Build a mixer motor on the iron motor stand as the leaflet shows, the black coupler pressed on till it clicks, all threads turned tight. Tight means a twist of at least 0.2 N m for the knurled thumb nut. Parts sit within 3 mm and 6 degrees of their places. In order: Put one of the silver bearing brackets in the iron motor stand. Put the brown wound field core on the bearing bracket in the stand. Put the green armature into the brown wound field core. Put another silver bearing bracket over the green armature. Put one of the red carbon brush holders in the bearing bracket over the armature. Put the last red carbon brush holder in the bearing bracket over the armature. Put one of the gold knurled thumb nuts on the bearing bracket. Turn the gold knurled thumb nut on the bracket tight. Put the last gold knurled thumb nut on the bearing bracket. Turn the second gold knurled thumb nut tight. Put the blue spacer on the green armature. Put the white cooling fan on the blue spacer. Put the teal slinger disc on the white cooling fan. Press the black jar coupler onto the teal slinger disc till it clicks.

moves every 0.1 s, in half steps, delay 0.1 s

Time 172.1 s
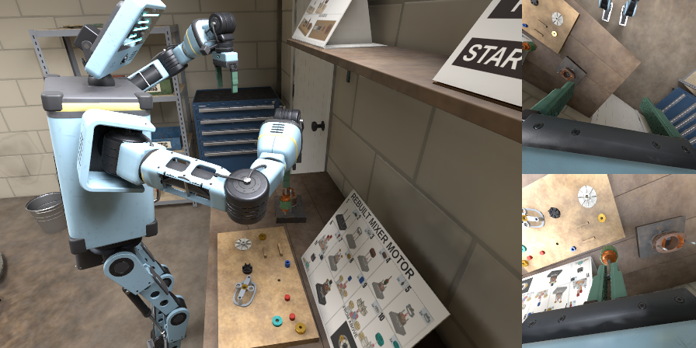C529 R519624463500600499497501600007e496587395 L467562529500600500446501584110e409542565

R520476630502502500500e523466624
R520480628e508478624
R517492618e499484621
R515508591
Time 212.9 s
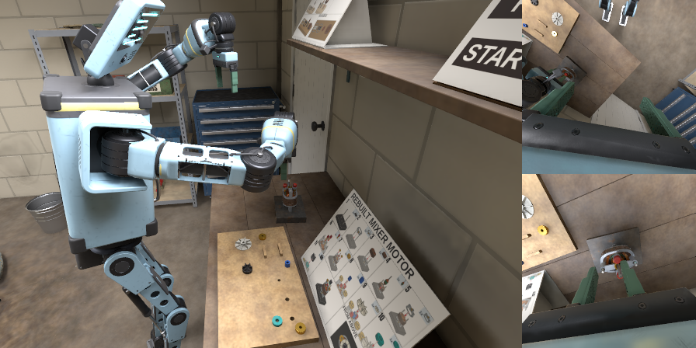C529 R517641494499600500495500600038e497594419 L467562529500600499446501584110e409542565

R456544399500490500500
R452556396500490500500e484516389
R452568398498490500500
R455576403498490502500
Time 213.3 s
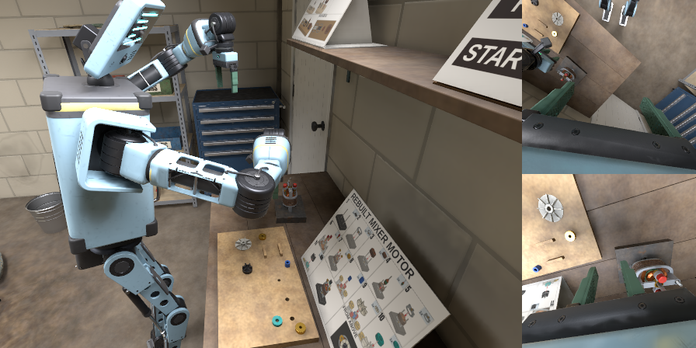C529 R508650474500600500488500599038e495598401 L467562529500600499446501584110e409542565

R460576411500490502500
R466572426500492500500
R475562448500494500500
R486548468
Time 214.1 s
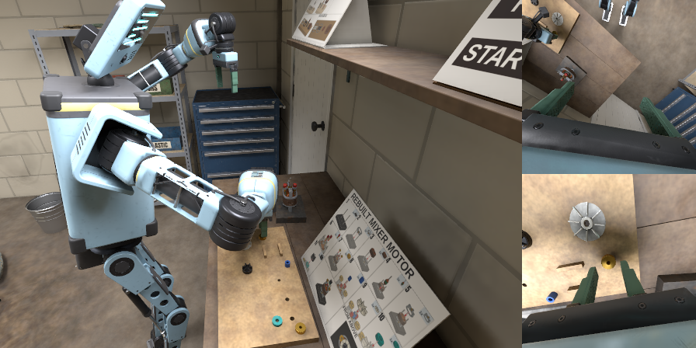C529 R498672454500600500481500598038e486602379 L467562529500600499446501584110e409542565

hold
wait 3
R500514500
R498530502
R496534499
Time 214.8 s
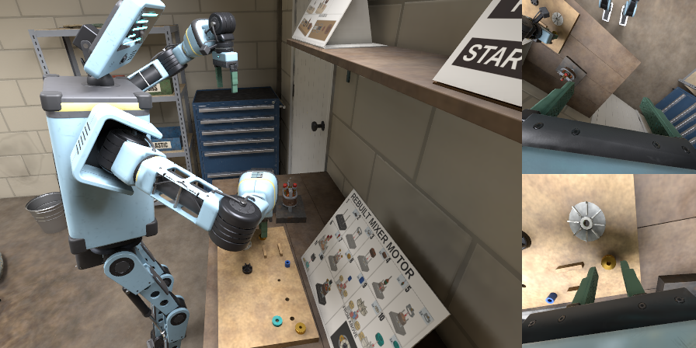C529 R498675454500600500481500598038e485604379 L467562529500600499446501584110e409542565

R498524500
R500512500
hold
hold
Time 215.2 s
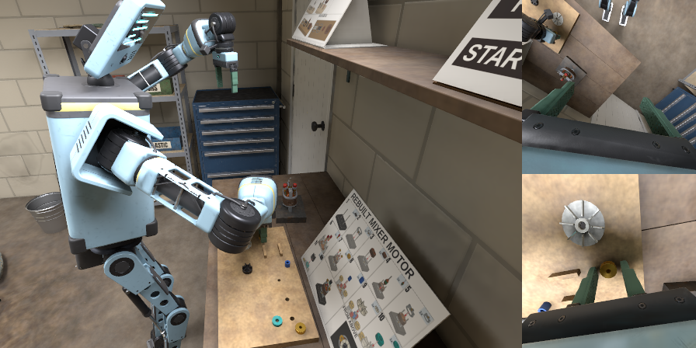C529 R498679454500600500481500598038e485605379 L467562529500600499446501584110e409542565

hold
R500500500498498500474
hold
R500500500500500500500
hold
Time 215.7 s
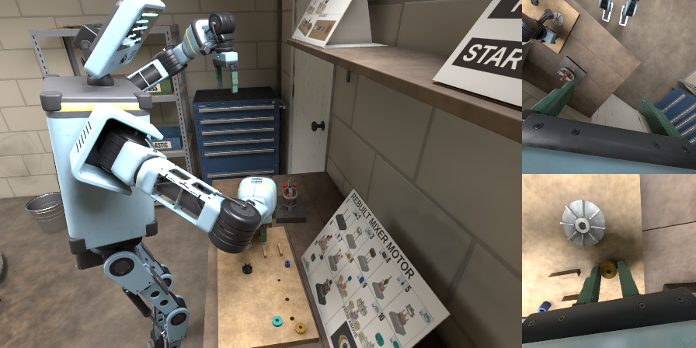C529 R498679454500600499480501598025e485605380 L467562529500600499446501584110e409542565

hold
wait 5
R500490500
R502470502500498500500
R508448515500482500500e513476508
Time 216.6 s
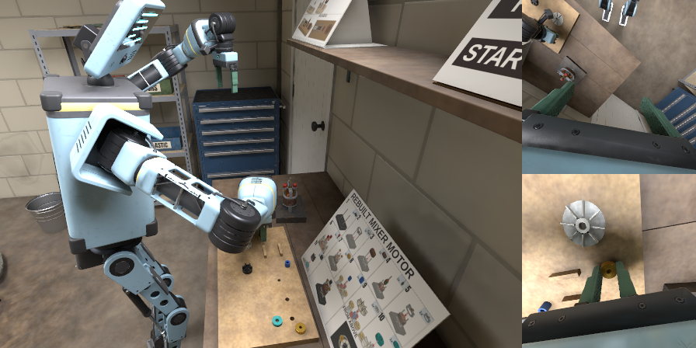C529 R498678454500600500480500598024e485604379 L467562529500600499446501584110e409542565

R515430535500456502500
R521424550500434502500
R528430561500420500500
R531438565500414500500
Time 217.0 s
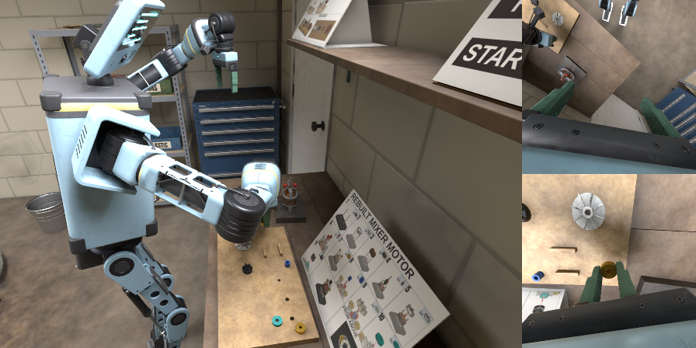C529 R501665460499600500453500588024e489600384 L467562529500600500446501584110e409542565

R531444565500412500500
R531450565500412500500
R531454565500412500500e521474568
R529458565500412500500e519472567
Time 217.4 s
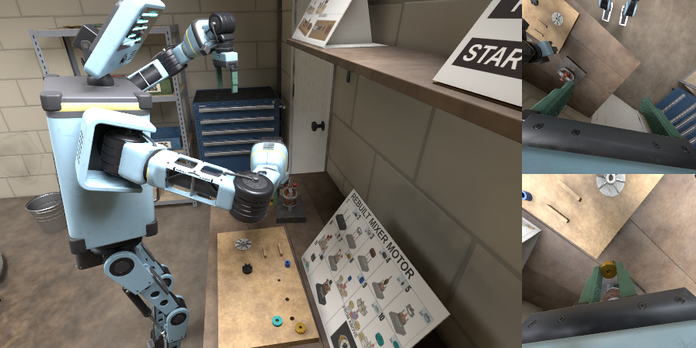C529 R508652476499600500406499534024e495595401 L467562529500600500446501584110e409542565

R531462565500412498500e513476566
R529466565500412498500e508480568
R531466565500412498500e506478570
R531474563500412500500e502478571
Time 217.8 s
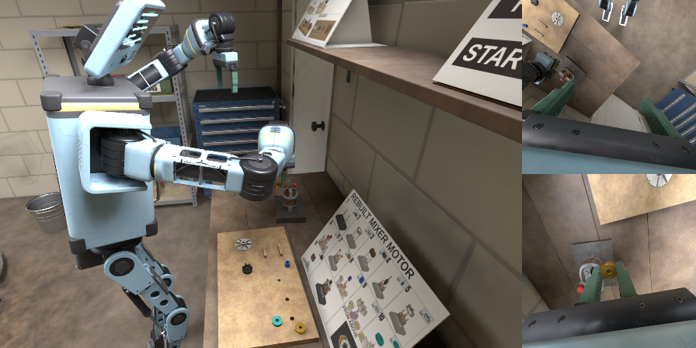C529 R515643490500600500405500469024e498590416 L467562529500600500446501584110e409542565

R531478563500412500500
R531480565502412500500
R527494563502416500500
R525510554500426498500
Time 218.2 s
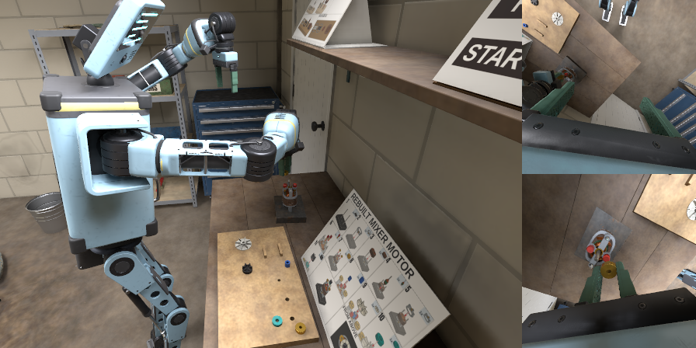C529 R522639504499600500443499418024e496586433 L467562529500600500446501584110e409542565

R520526541500444498500
R515538524500464498500
R507540509
R502532500
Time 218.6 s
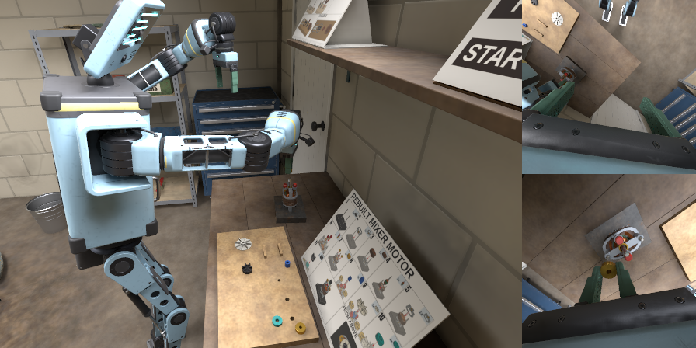C529 R525644511500600499475499403024e494588441 L467562529500600499446501584110e409542565

R500520500
R500510500
R500504500500498500500
hold
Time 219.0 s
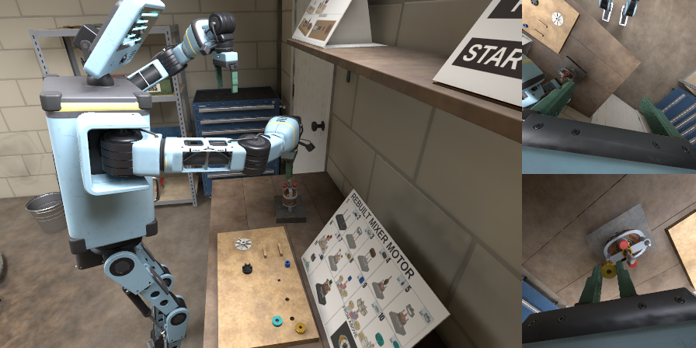C529 R525649511500600500476500403024e493590441 L467562529500600500446501584110e409542565

hold
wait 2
R498500500
R498506500
R498510500
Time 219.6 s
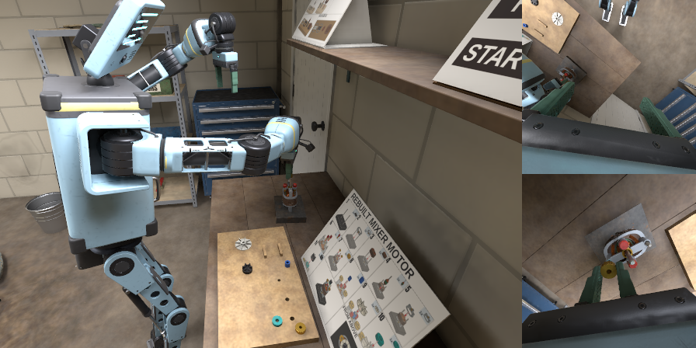C529 R525649511500600500477500403024e493590441 L467562529500600499446501584110e409542565

R498512500
R500510500
R500512500
R500512500
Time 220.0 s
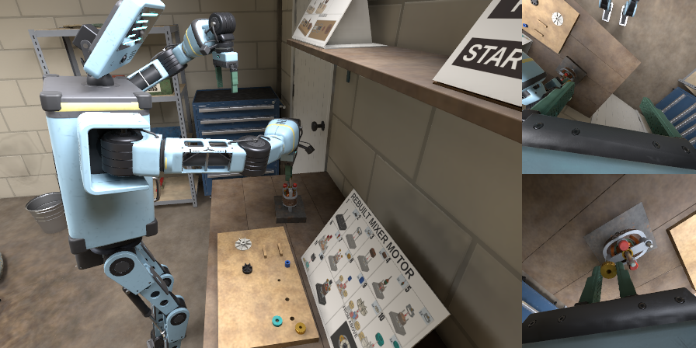C529 R525651511500600500477500403024e493591441 L467562529500600499446501584110e409542565

R500512500
R500508500
hold
hold
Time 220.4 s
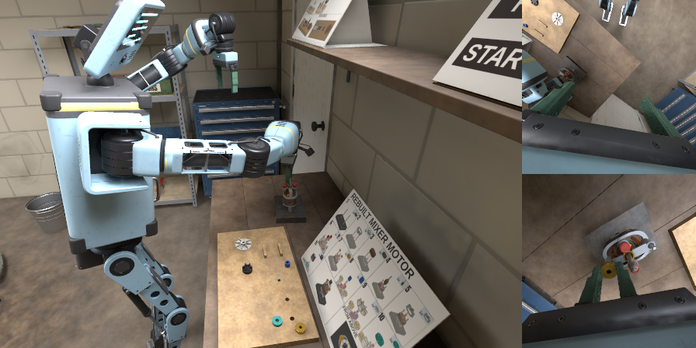C529 R525653511500600500477500403024e493592441 L467562529500600499446501584110e409542565

R500502500500540502500e502496498
R500502500502582502500
R500502500500604500500
R500502500500614500500
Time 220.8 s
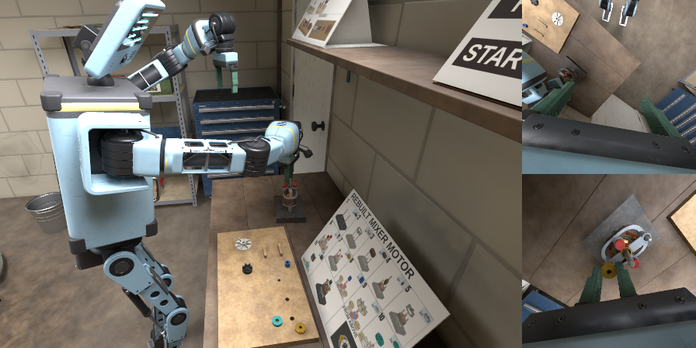C529 R525654511499600500450500414024e493592441 L467563529500600499446501584110e409543565

R500502500500620500500
R500502498500620500500e498504502
R500502498500622500500
R500502498500622502500
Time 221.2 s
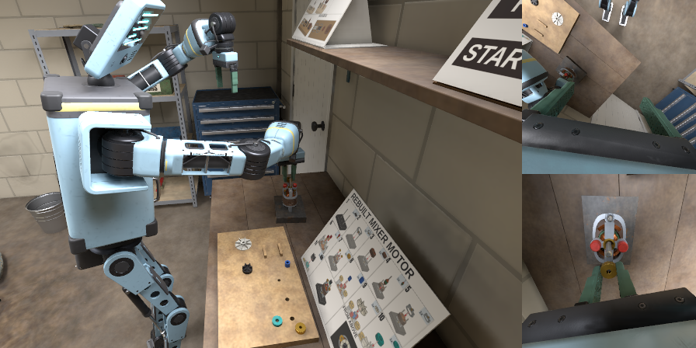C529 R525654511500600500402500482024e493594441 L467562529500600499446501584110e409543565

R500502498500620502500
R498502500500620502500e500504500
R498502500500620502500
R498502500500620502500
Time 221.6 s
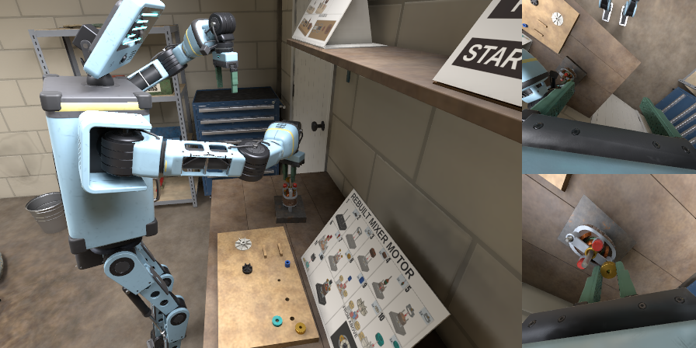C529 R525654511500600500425500566024e492595441 L467562529500600499446501584110e409542565

R498502500500620500500
R498502500500620500500
R498502500500620502500e498506500
R498502500500620502500
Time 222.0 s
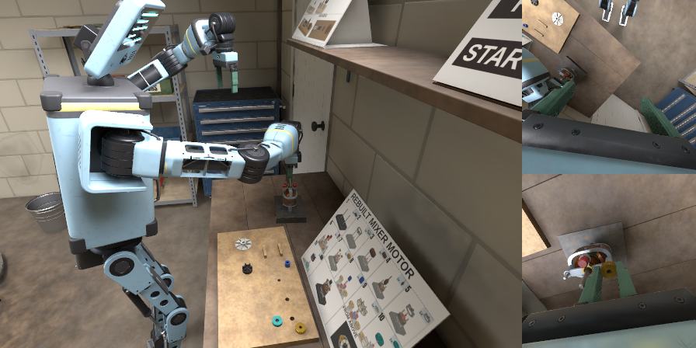C529 R526654511500600500505500600024e492597441 L467562529500600499446501584110e409542565

R498502500500620500500
R498502500500618500500
R498502500500610500500
R498502502500594500500e496506501
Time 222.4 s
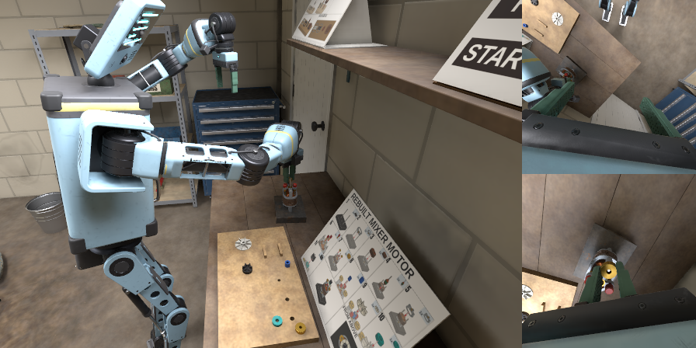C529 R525654511500600500586500551024e491600442 L467562529500600499446501584110e409542565

R498502502500558500500
hold
hold
hold
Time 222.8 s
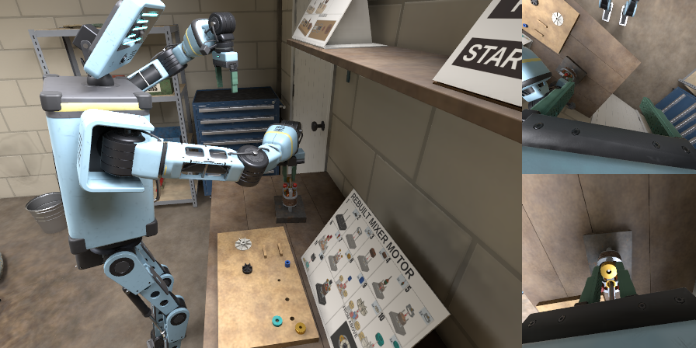C529 R525654511500600500598500518024e491600442 L467562529500600500446501584110e409542565

R500500500500500500500
hold
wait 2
R500500500500500500510
R500500500500500500505
